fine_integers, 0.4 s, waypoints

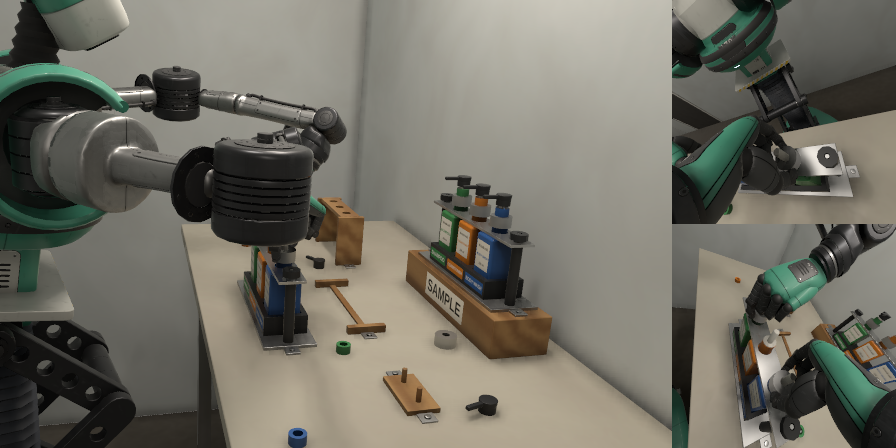R 413 -84 945, -7 10 -99, 80 60 0, 18, tips 16 25 124, 15 71 125, 6 45 63, -10 42 56, -21 41 51. L 450 64 945, -2 12 -99, 99 15 0, 19, tips 16 -24 124, 15 -70 125, 7 -45 62, -10 -41 57, -21 -41 51. Base. Camera -45 -1045 1293, 48 83 -27, 87 -49 6
41317,-8403,94476,-13594,-27102,-893,1841,1606,2466,12426,1494,7112,12546,650,4503,6274,-968,4188,5606,-2146,4102,5118,44973,6442,94492,-19818,-23138,-1161,1868,1557,-2410,12423,1500,-7049,12530,675,-4506,6248,-1019,-4139,5691,-2145,-4080,5129,0,0,0

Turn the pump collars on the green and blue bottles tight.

41527,-8565,94537,-17958,-24626,-1203,378,1681,3797,12120,1672,5571,12248,651,4507,6262,-1053,4339,5534,-2098,4082,5120,45028,6490,94505,-23572,-19461,-1433,373,1586,-3703,12140,1711,-5568,12157,675,-4510,6233,-951,-4094,5749,-2068,-3986,5176,-11,31,-1
